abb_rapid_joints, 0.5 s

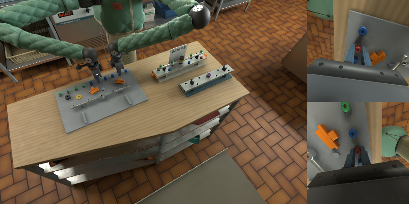R joints 98 68 -114 136 79 -76 -30, 526 -300 32, 0 0 -100, -99 -15 0, 18. L joints 99 10 -111 120 88 -68 27, 503 -152 32, -1 0 -100, 99 15 -1, 18. Torso joints 629. Base. Camera 1357 -246 938, -50 22 -84, 33 94 5
T_ROB_R: MoveAbsJ [97.6,68.0,-114.4,135.5,78.9,-75.9,-30.2], vmax, fine, tool0;
T_ROB_R: g_MoveTo 18.4;
T_ROB_L: MoveAbsJ [98.9,10.3,-111.4,119.6,87.8,-68.3,26.8], vmax, fine, tool0;
T_ROB_L: g_MoveTo 18.4;
Set_torso [629.0];
Set_base [0.0,0.0,0.0];

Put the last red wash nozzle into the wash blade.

T_ROB_R: MoveAbsJ [101.5,64.7,-110.4,135.7,85.7,-79.7,-28.1], vmax, fine, tool0;
T_ROB_R: g_MoveTo 0.0;
T_ROB_L: MoveAbsJ [103.3,14.5,-107.9,122.3,93.3,-70.7,24.0], vmax, fine, tool0;
T_ROB_L: g_MoveTo 0.0;
Set_torso [629.9];
Set_base [0.1,0.0,0.0];
